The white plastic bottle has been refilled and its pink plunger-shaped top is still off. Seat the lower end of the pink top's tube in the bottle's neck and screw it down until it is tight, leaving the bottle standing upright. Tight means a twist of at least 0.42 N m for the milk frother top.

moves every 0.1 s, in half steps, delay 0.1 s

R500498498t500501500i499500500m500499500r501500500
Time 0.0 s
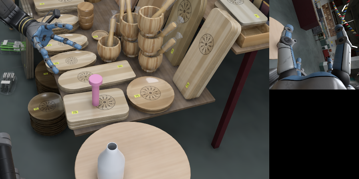C544 R457661456579506439445461426126t500427623i572500623m500572623r428500623e404605447

R502506496504504504500t500512500i488500500m500488500r512500500
R504518492510508507500
R505542490523518517500t500511499i490500499m500490499r510500499
R509566487538528528500t500507499i490500499m500490499r510500499
R510580495552536533500t500506500i490500500m500490500r510500500
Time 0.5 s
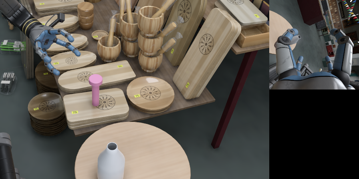C544 R458671454568526432440466427104t500442623i558500623m500558623r442500623e408607446

R506582508560542535500t500505500i495500500m500495500r505500500
R505578526566544532500t500505500i496500500m500496500r504500500
R506568544570544526500t500499501i492500500m500492500r508500500
R511560557571544520500t500512500i473500496m500473496r527500496
R520552569571544518500t500502500i501500500m500499500r500500499
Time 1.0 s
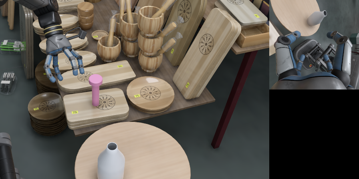C544 R460693463528579445420488441083t500448624i544500623m500544623r456500623e420609443

R532548578573546514500i507500500m500507500r493500500
R545544586573546508500
R553538583566544504500t500499500m500507500
R558530575560542503500
R551520557548532499500
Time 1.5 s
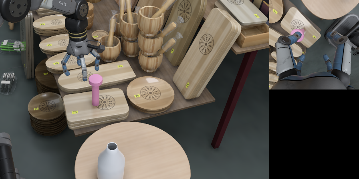C544 R471705486508600496403506478088t500449623i550500623m500550623r450500623e431617439

R538510534534522498500
R521502517518512499500
hold
hold
hold
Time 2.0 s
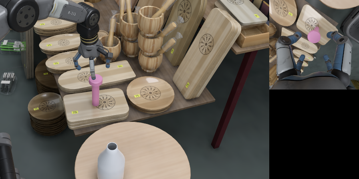C544 R477707492508599511401509490088t500449623i551500623m500550623r449500623e434620438

hold
hold
R498498496
R496496496
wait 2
R500500498t500501500i498500500m500499500r502500500
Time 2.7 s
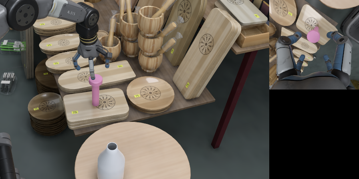C544 R476707492508599510401509489088t500449623i551500623m500550623r449500623e434619438

R502516500502500498500t500512500i488500500m500488500r512500500
R504536502t500510499i486500499m500486499r514500499
R506554504502500498500t500502500i496500500m500496500r504500500
R506562504t500502500i498500500m500498500r502500500
R506556504t500516497i479500495m500479495r521500495
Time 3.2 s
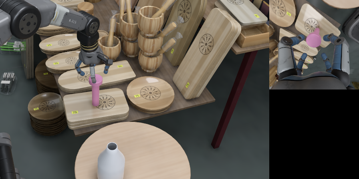C544 R477718493510599511401511490071t500457623i541500623m500541623r459500623e435629439

R504544502502500500500t500504500i497500500m500497500r503500500
R498522496500500502500t500512497i483500496m500483496r517500496
R491506490496500504500t500494501i509500502m500509502r491500502
R491496488494500504500
R489494487494500504500t500493501i510500502m500511502r490500502
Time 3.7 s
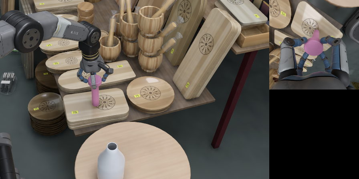C544 R477724492507599509401508489058t500463623i535500622m500534623r465500622e435637439

Rt500497501i505500501m500505501r496500501
Ri501500500
Rt500501500r501500500
hold
Rt500505500i495500500m500495500r505500500
Rt500505500r505500500
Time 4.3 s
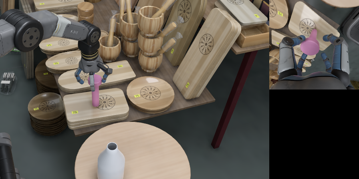C544 R476724491506600508401507489065t500461623i539500623m500539623r461500623e435636439

Rt500505500i495500500m500494500r505500500
Rt500501500i495500500m500494500r501500500
Rt500499500i495500500m500494500
Ri495500500m500494500
Ri495500500m500494500
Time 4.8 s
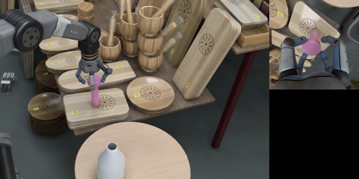C544 R476723491506600508401507489054t500464623i532500623m500531624r463500624e435636439

Ri495500500m500494500
Ri495500500m500494500
Ri495500500m500494500
Ri495500500m500498500
Ri495500500
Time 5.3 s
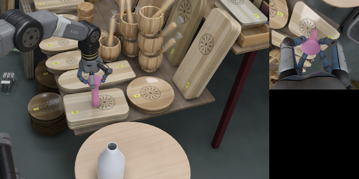C544 R476723491506600508401507489048t500463624i525500623m500524624r463500624e435636439

Rt500508498i491500496m500488495r511500497
Rt500522492i474500485m500470483r530500488
Rt500533485i461500471m500458469r544500475
Rt500535482i459500467m500457465r546500471
Ri461500469m500458466r546500472
Ri461500470m500459467
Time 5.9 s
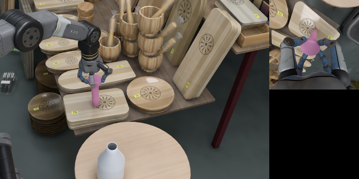C544 R476724491506600508401507489043t500465623i521500622m500521622r465500622e435636439

hold
hold
R498480494
R499462490
R501442484500502500500
R501426476500504500500
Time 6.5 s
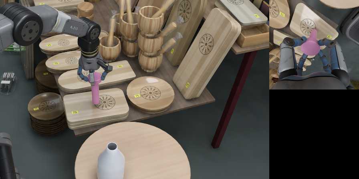C544 R476717490506599508401507490043t500465622i521500622m500521622r465500622e435627438

R504406468500508500500
R508394460500512502500
R512388453500516502500
R511388449498518502500
R513394437498518502500
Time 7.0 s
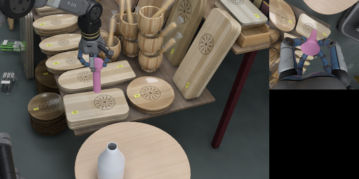C544 R479690479507600507400506502043t500465622i521500622m500521622r465500622e434602430

R516404427500518502500
R521420411500518500500
R523436399498516500500
R524456391498516502500
R526474384500518502500i461499470m499459467r546499472
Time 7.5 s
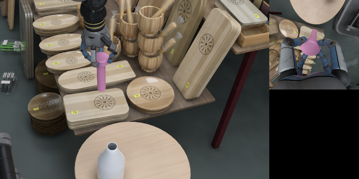C544 R484671455507600507402506517043t500465622i521500622m500521622r465500622e431585414

R526488380500518502500i461499470m499459467r546499472
R526494380498518500500i461499470m499459467r546499472
R524498383498516500500i461499470m498459467r546499472
R524500387498516500500i461499470m498459467r546499472
R521502401500516500500i461499470m498459467r546499471
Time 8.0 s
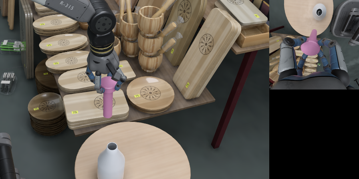C544 R492670424507600506406505533043t500465622i521500622m500521622r465500622e432580400

R516506417500514500500i461499470m498459467r546499471
R511510439498510500500i461499470m498459467r546499471
R508512460i461499470m498459467r546499471
R503508480498502500500i461499470m498459467r546499471
Ri461499470m498459467r546499471
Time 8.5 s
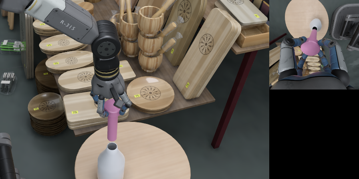C544 R495672410507600505409505540043t500465622i521500622m500521622r465500622e434580394

Ri461499470m498459467r546499471
R500496498i461499470m498459467r546499471
R500498498i461499470m498459467r546499471
R500508498i461499470m498459467r546499471
R500518498i461499470m498459467r546499471
R502524498i461499470m498459467r546499471
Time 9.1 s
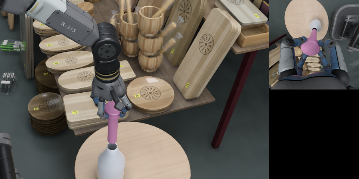C544 R495675410507600504409505540043t500465622i521500622m500521622r465500622e435581394

R502524500502500502500i462499470m498459467r546499471
R502518500i462499470m498459467r546499471
R500514498500500500500i462499471m498459467r546499471
R498514498i462499471m497459467r546499471
R498514498i462499471m497459467r546499471
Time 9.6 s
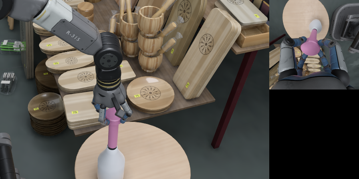C544 R496680410506600505409504540043t500465622i521500622m500521622r465500622e438584395

Ri462499471m497459467r546499471
Ri462499471m497459468r546499471
Ri462499471m497459468r546499471
R498506498i462499471m497459468r546499471
R498506498500502500500i462499472m497459468r546499471
R498510500500516500500i462499472m497459468r546498471
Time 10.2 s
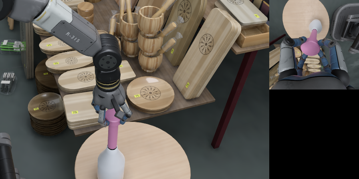C544 R496680410507600505409504541043t500465622i521500622m500521622r465500622e438584395

R498512502500534500500i462498472m497459468r546498471
R498514504500556502500i462498472m497459468r546498471
R498516506500576502500i462498472m497460468r546498471
R498518508500592502500i461500469m500459466r546500472
R500518508500604502500
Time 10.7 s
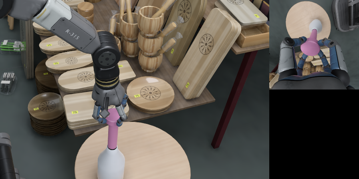C544 R496681411509600500445505583042t500465622i521500621m500521622r465500622e438584397

R502518508500610502500
R504518508500610502500
R506518506502610502500
R508518504502612502500
R508518502502612502500
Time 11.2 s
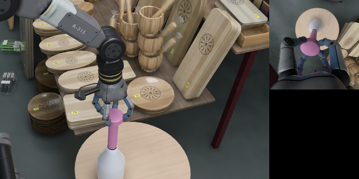C544 R497681413505600493541504591042t500465622i521500621m500521622r465500622e440587400

R510520499500610502500
R510520497502610502500
R508520496502610502500
R508520494502610502500
R506520492502610502500
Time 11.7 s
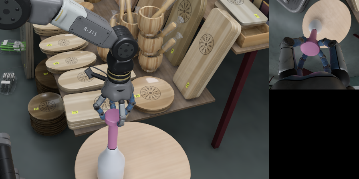C544 R500681413497600492599505513042t500465622i521500621m500521622r465500622e444592400

R505520490502612500500
R503522490500612500500
R501522488500610502500
R499524488502610500500
R497526488502610500500
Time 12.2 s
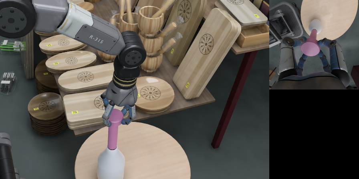C544 R501681410491600499564505423042t500465622i521500621m500521622r465500622e447594397

R495528488500608500500
R493528490500598500500
R494530492500582500500
R494532494500562502500
R496532496498546502500
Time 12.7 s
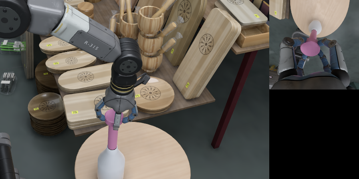C544 R500681408494600506489505401042t500465622i521500621m500521621r465500622e446592394

R496532498498534502500
R496532498498524502500
R496532498500516502500
hold
R498532498498504502500
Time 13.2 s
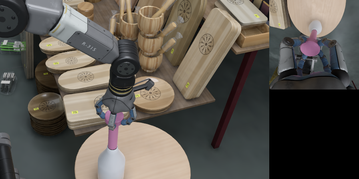C544 R499681408495600507472506404042t500465622i521500621m500520621r465500622e445591394

hold
hold
R496540498498512502500
R496548498498522502500
R504502500500500500500
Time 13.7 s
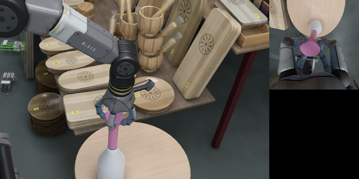C544 R499682408495600507467505406043t500465622i521500621m500520621r465500621e445591394

Ri462500471m500460469r545500474
R506506500500498500500
hold
hold
R498514502498502498500m500459467
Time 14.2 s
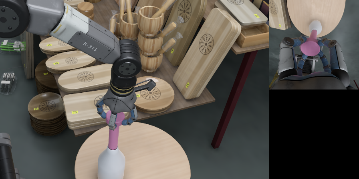C544 R500681408494600508470505405043t500465622i521500621m500521621r465500622e445591394

R496524502496504498500
R496532500498506500500
R498540500500510502500
R498550500500522502500
R506502500500500500500
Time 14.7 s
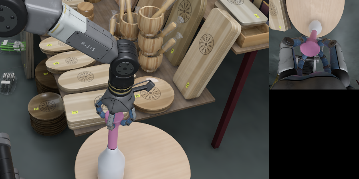C544 R499682409496600508463506407043t500465622i521500620m500521621r465500621e445591394

R506502500500492502500
hold
hold
hold
Rt500533485i463500472m500461470r544500476
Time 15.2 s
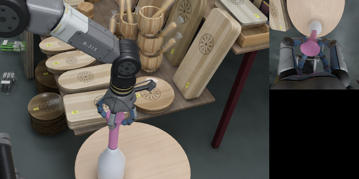C544 R500681409495600507467505406043t500465622i521500621m500521621r465500622e445591394

Rt500517495i479500490m500478489r524500492
Rt500499500i500500501m500499500r500500501
Rt500498500i502500500m500502500r498500500
Rt500496500i504500500m500504500r497500500
Rt500494500i515500500m500514500r495500500
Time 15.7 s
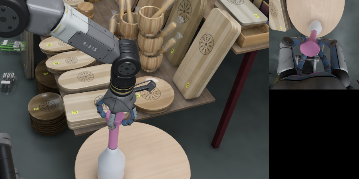C544 R500682409494600507466505406048t500462622i523500622m500523622r461500622e445591394

Rt500493501i517500501m500520501r495500501
Rt500498501i513500501m500515501r495500501
Rt500503501m500507501r496500501
Rr501500500
R498496500498500498500r504500500
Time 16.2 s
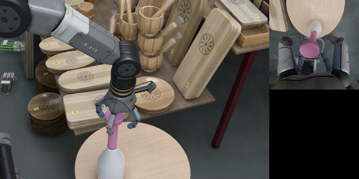C544 R500682409495600507466505406067t500460623i539500623m500540623r455500623e445591394

R496496502r505500500
R496496502496500498500
R496498502496500496500
R494498504496500496500
R494496504494500496500
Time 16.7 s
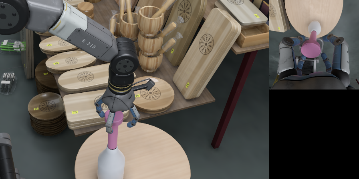C544 R500682410498600504466503406066t500460623i539500623m500540623r460500623e444590395

R494496504494500496500
R494496504496500496500
R496496502496500498500
R498498500
hold
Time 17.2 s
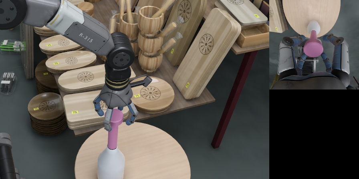C544 R499682411500600499466499406066t500460623i539500623m500540623r460500623e443589397

hold
R498498500t500501500i499500501m500499500r501500500
R496496500t500505500i495500501m500495500r505500500
R494494500i495500500
Rt500505500i495500500m500495500r505500500
R498498500t500505500i494500500m500495500r505500500
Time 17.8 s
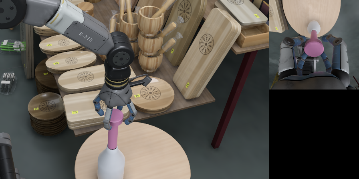C544 R498681411500600499466499406058t500465623i535500623m500536623r464500623e442588397

Rt500505500i495500500m500495500r505500500
Rt500505500i495500500m500495500r505500500
Rt500505500i499500500m500499500r505500500
Rt500501499i498500499m500498499r502500499
Rt500514494i479500492m500479492r520500492
Rt500526487i463500480m500462480r536500481
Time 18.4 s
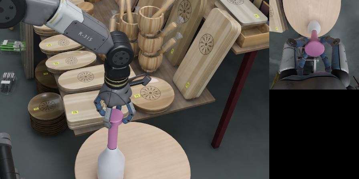C544 R498681411499600499466499406048t500471623i531500623m500532623r470500623e442588397

Rt500533480i455500468m500454469r544500469
R498506498t500532481i456500469r543500470
R498516498
R498522498500502500500t500531482r542500471
R498530498500506500500i457500470m500455470
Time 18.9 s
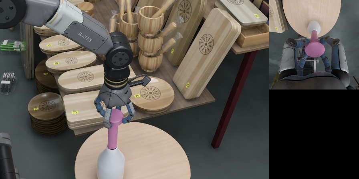C544 R498682411500600499466500406045t500473622i529500622m500531622r471500622e443589397

R498532498500508502500
R498532498500512502500
R498532498500518502500
R498532498500520502500
R498532496500518504500i457500471m500457472r542500473
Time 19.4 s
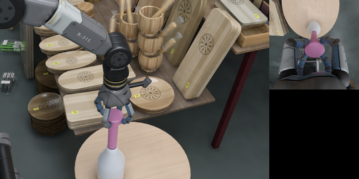C544 R498682411501600500456500410044t500473622i529500622m500530621r471500621e442589397

R498532496500514504500
R504502500500496500500
R504500500500498500500
hold
R498504498
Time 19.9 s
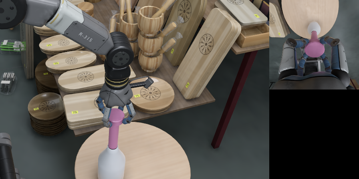C544 R499682411501600500454500411045t500473622i529500622m500531622r471500622e442589397

hold
R500502498
R500500498
R498498498
Rt500517493i474500489m500474490r525500490
